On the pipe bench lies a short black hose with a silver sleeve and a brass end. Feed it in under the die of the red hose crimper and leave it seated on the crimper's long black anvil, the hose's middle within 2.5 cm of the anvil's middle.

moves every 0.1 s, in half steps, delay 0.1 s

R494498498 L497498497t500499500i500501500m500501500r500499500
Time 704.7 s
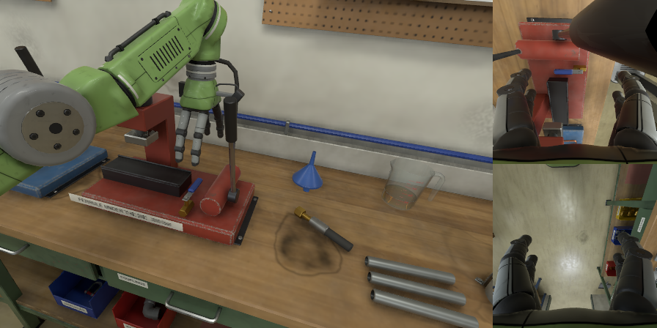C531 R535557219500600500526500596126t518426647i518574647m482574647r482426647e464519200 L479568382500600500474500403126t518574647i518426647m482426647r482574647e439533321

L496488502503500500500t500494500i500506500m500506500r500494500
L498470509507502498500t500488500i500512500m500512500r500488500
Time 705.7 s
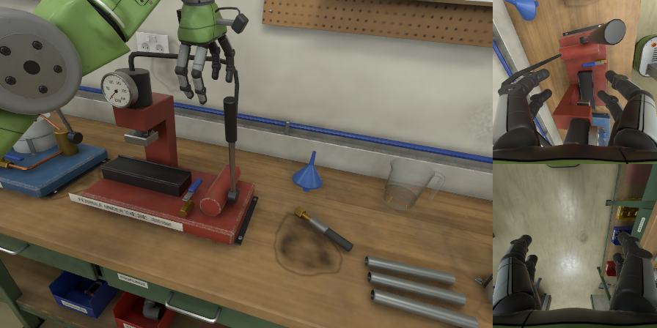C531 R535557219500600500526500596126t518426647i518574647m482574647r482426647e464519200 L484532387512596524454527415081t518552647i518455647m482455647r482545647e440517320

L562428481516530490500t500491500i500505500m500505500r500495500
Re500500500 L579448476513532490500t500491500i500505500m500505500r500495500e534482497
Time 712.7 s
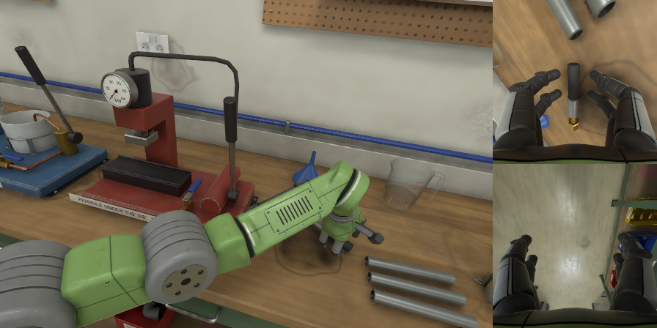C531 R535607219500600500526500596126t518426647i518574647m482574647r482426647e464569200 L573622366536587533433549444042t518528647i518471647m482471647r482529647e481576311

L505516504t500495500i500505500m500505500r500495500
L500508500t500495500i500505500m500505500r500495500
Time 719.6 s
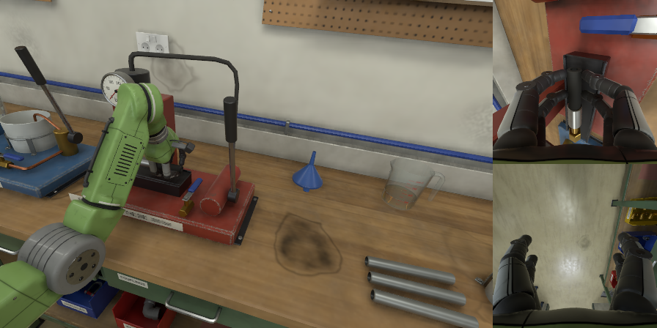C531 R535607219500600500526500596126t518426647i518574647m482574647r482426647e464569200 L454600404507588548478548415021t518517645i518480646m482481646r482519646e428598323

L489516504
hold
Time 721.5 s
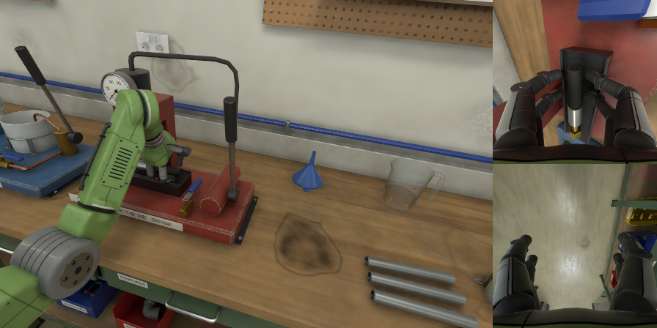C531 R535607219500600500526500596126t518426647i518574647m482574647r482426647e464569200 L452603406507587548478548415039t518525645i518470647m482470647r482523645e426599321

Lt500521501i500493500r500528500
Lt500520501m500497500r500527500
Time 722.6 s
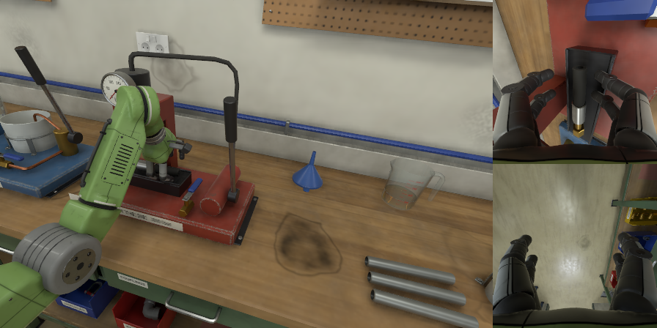C531 R535607219500600500526500596126t518426647i518574647m482574647r482426647e464569200 L452601407507587549478549416061t519537646i518460646m482460647r482536646e427598322

L498508483t499526499r500532498
Re500500503 L499496476r500532498e499494486
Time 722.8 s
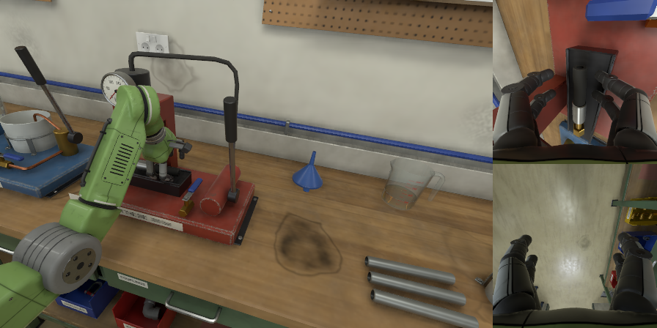C531 R535607219500600500526500596126t518426647i518574647m482574647r482426647e464569200 L452601407507587549478549416062t518538646i518460646m482460647r482538646e427597322

L502476468t500525498
L508446455500500497500t500526498r500531497
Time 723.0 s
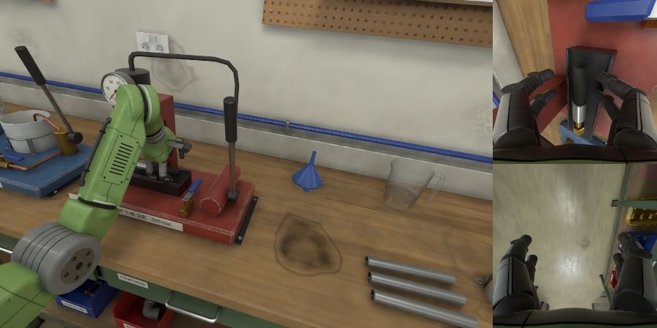C531 R535608220500600500526500597126t518426647i518574647m482574647r482426647e464569200 L452599406507587549478549416065t518540647i518460646m482460647r482542647e427597321

L513426459504500498500t501513498r500509498
L518410471506500499500t501486501r500490501
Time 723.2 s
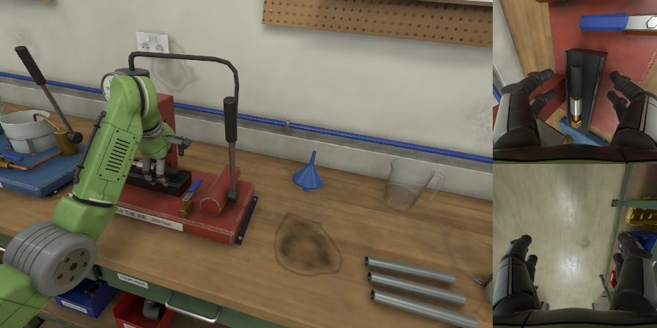C531 R535607218500600500526500596126t518426647i518574647m482574647r482426647e464569200 L453593400508586550478550416086t518562645i518460646m482460647r482566645e427594319

R495498503 L518420481504500498500t500479502r500484502
R496498505 L516434487504500498500t500481501r500485501
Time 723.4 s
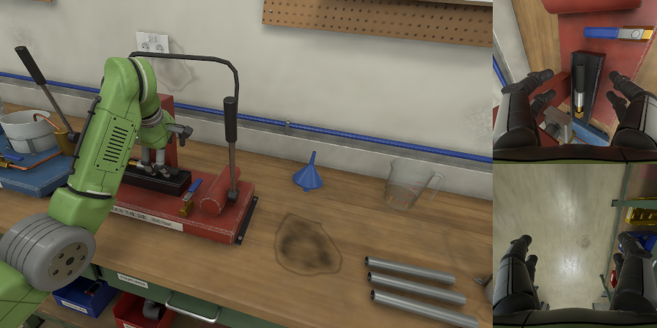C531 R535607218500600500526500596126t518426647i518574647m482574647r482426647e464569200 L456583397508585551478552417078t519554646i518460646m482460647r482559646e428588319

L509454492504500498500r500487500
L503470493504500498500r500488500
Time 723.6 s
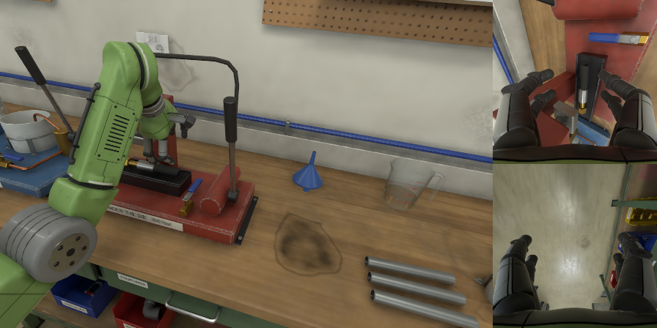C531 R535607219500600500526500597126t518426647i518574647m482574647r482426647e464569200 L457577397508585553479553418066t518542647i518460646m482460647r482550646e430583319

L501484493t500492499i500517497m500517497r500481499
Lt500500501i500500501m500499500r500498500
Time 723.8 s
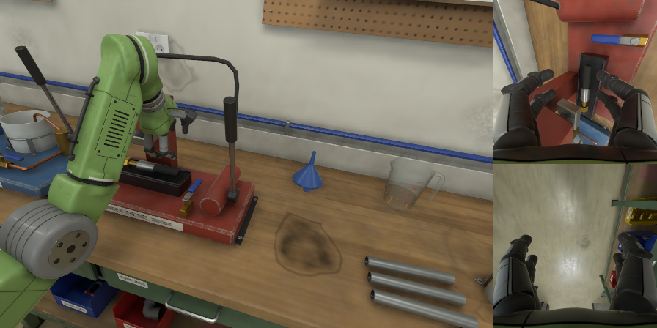C531 R535607219500600500526500597126t518426647i518574647m482574647r482426647e464569200 L458575396509584554479554419064t518540646i518460646m482460647r482543646e430582319

R494500498 Lt500501500i500497500m500497500r500500501
hold
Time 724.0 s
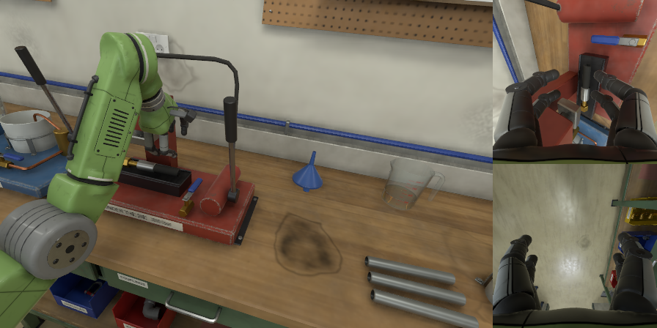C531 R535607219500600500526500596126t518426647i518574647m482574647r482426647e464569200 L458575396509584554479554419056t518538647i518466646m482466646r482537646e430581319

Li500496500r500501500
Lt500501500
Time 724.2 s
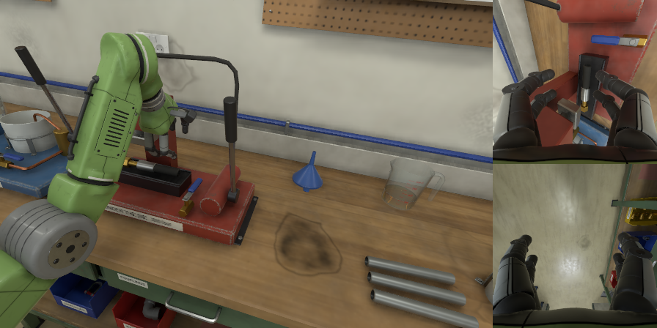C531 R535607219500600500526500596126t518426647i518574647m482574647r482426647e464569200 L458575396509584554479554419063t518539646i518461646m482461646r482540647e430581319

hold
hold
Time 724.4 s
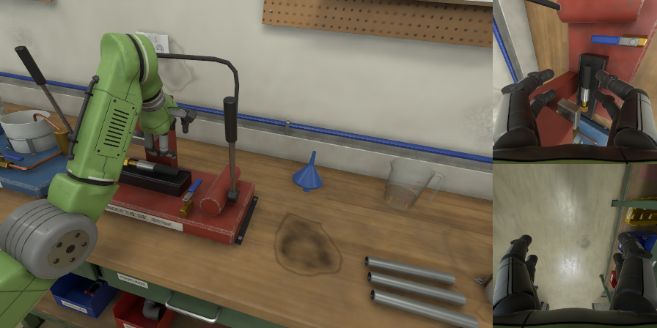C531 R535607219500600500526500597126t518426647i518574647m482574647r482426647e464569200 L458575396509584554479554419064t518540646i518460646m482461646r482540647e430581319

hold
hold
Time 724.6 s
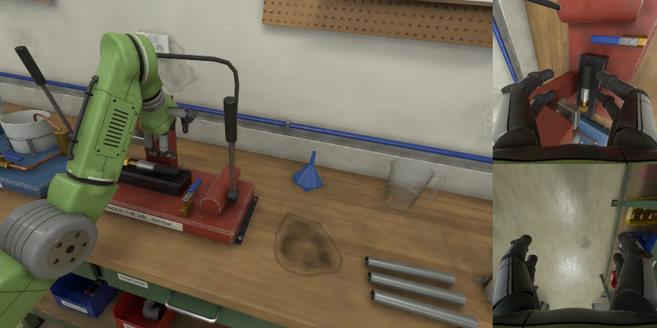C531 R535607219500600500526500596126t518426647i518574647m482574647r482426647e464569200 L458575396509584554479554419064t518540646i518460647m482461646r482540647e430581319

hold
hold
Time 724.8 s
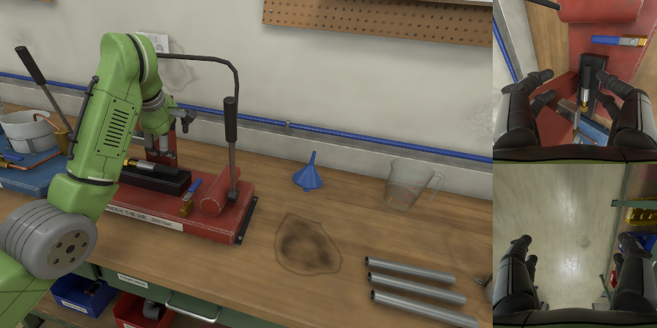C531 R535607219500600500526500596126t518426647i518574647m482574647r482426647e464569200 L458575396509584554479554419064t518540646i518460647m482461646r482540647e430581319

hold
hold
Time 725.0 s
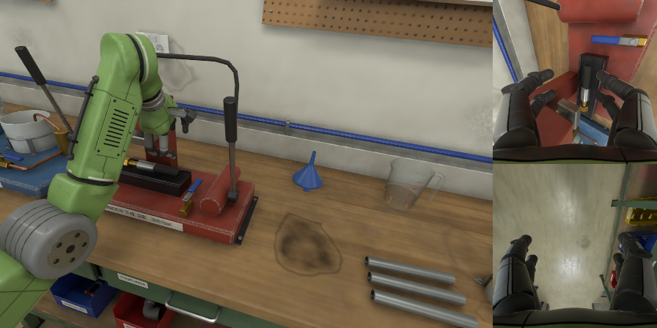C531 R535607219500600500526500596126t518426647i518574647m482574647r482426647e464569200 L458575396509584554479554419064t518540646i518460647m482461646r482540647e430581319

done
